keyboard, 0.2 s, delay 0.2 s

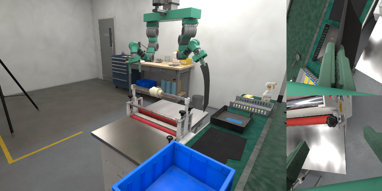R -77 302 1542, 6 95 -32, -83 23 51, 104. L 508 226 1344, 26 73 -63, -67 61 42, 3. Base. Camera 1434, 0 33 94, 100 0 0

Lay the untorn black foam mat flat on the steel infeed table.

L> a34 f29 w17 e3 x3
